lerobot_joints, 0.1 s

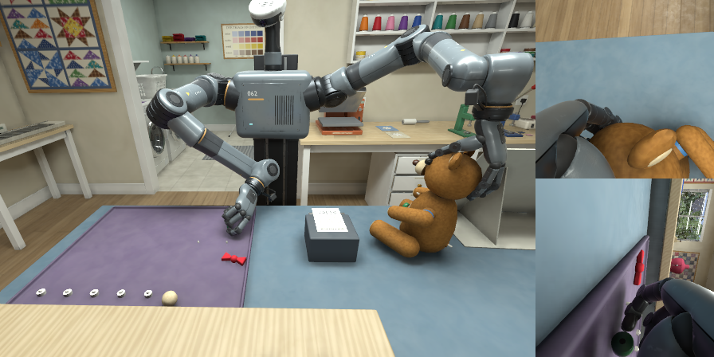R joints 84 32 -121 120 27 -107 90, 473 -108 18, 27 -77 -58, 96 28 7, 20, tips 17 21 107, 26 71 109, 6 43 74, -13 40 66. L joints -47 130 37 87 121 -75 55, 502 466 218, -39 -42 -82, -55 -61 57, 96, tips 18 14 121, 29 -105 123, 6 -107 124, -17 -97 121. Torso joints 629. Base. Camera 1102 101 469, -90 -11 -42, -11 99 -2
{"right_j1.pos": 84.5, "right_j2.pos": 32.0, "right_j3.pos": -120.9, "right_j4.pos": 120.2, "right_j5.pos": 26.8, "right_j6.pos": -107.4, "right_j7.pos": 89.8, "right_grip.pos": 21, "right_thumb_x.pos": 17.4, "right_thumb_y.pos": 20.6, "right_thumb_z.pos": 107.3, "right_index_x.pos": 26.2, "right_index_y.pos": 71.3, "right_index_z.pos": 108.7, "right_middle_x.pos": 5.6, "right_middle_y.pos": 43.3, "right_middle_z.pos": 74.5, "right_ring_x.pos": -13.1, "right_ring_y.pos": 40.2, "right_ring_z.pos": 66.4, "left_j1.pos": -47.1, "left_j2.pos": 129.8, "left_j3.pos": 37.0, "left_j4.pos": 87.1, "left_j5.pos": 121.2, "left_j6.pos": -75.5, "left_j7.pos": 55.4, "left_grip.pos": 100, "left_thumb_x.pos": 17.6, "left_thumb_y.pos": 13.6, "left_thumb_z.pos": 121.3, "left_index_x.pos": 29.0, "left_index_y.pos": -105.1, "left_index_z.pos": 122.5, "left_middle_x.pos": 5.6, "left_middle_y.pos": -107.5, "left_middle_z.pos": 123.6, "left_ring_x.pos": -17.1, "left_ring_y.pos": -97.2, "left_ring_z.pos": 121.3, "t1.pos": 628.7, "forward.pos": 0.0, "left.pos": 0.0, "turn_left.pos": 0.0}

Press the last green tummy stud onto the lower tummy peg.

{"right_j1.pos": 84.7, "right_j2.pos": 34.2, "right_j3.pos": -121.7, "right_j4.pos": 121.9, "right_j5.pos": 24.3, "right_j6.pos": -105.8, "right_j7.pos": 91.2, "right_grip.pos": 21, "right_thumb_x.pos": 17.5, "right_thumb_y.pos": 20.1, "right_thumb_z.pos": 107.8, "right_index_x.pos": 26.5, "right_index_y.pos": 71.3, "right_index_z.pos": 108.7, "right_middle_x.pos": 5.6, "right_middle_y.pos": 43.3, "right_middle_z.pos": 74.6, "right_ring_x.pos": -13.2, "right_ring_y.pos": 40.2, "right_ring_z.pos": 66.2, "left_j1.pos": -47.0, "left_j2.pos": 129.8, "left_j3.pos": 37.0, "left_j4.pos": 87.1, "left_j5.pos": 121.2, "left_j6.pos": -75.5, "left_j7.pos": 55.4, "left_grip.pos": 92, "left_thumb_x.pos": 18.0, "left_thumb_y.pos": -32.7, "left_thumb_z.pos": 122.3, "left_index_x.pos": 25.1, "left_index_y.pos": -65.0, "left_index_z.pos": 125.1, "left_middle_x.pos": 5.6, "left_middle_y.pos": -80.8, "left_middle_z.pos": 124.0, "left_ring_x.pos": -16.1, "left_ring_y.pos": -90.2, "left_ring_z.pos": 121.3, "t1.pos": 628.7, "forward.pos": 0.0, "left.pos": 0.0, "turn_left.pos": 0.0}
